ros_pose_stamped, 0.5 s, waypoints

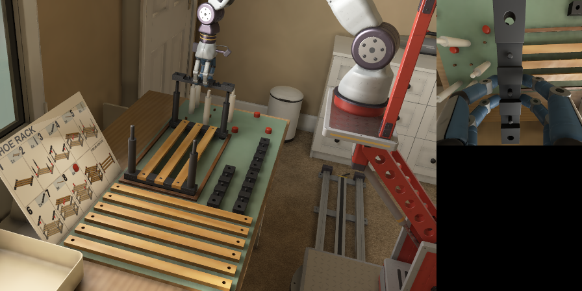R 723 -122 235, 0 0 -100, 1 100 0, 30, tips 18 -21 146, 18 24 146, -18 24 146, -18 -22 146. Base. Camera 327 1425 855, 17 -86 -49, -96 -25 11
pose: {position: {x: 0.7231, y: -0.1216, z: 0.2350}, orientation: {x: 0.007, y: 1.000, z: 0.001, w: 0.001}}
gripper: {position: 0.0298}
thumb: {thumb_x: 0.0185, thumb_y: -0.0213, thumb_z: 0.1464}
index: {index_x: 0.0184, index_y: 0.0245, index_z: 0.1463}
middle: {middle_x: -0.0184, middle_y: 0.0240, middle_z: 0.1462}
ring: {ring_x: -0.0184, ring_y: -0.0220, ring_z: 0.1461}
base: {forward: 0.0000, left: 0.0000, turn_left: 0.000}

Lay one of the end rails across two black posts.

pose: {position: {x: 0.7247, y: -0.1248, z: 0.2236}, orientation: {x: -0.008, y: 1.000, z: 0.000, w: 0.005}}
gripper: {position: 0.0154}
thumb: {thumb_x: 0.0184, thumb_y: -0.0010, thumb_z: 0.1379}
index: {index_x: 0.0184, index_y: -0.0044, index_z: 0.1345}
middle: {middle_x: -0.0184, middle_y: -0.0044, middle_z: 0.1345}
ring: {ring_x: -0.0184, ring_y: 0.0042, ring_z: 0.1353}
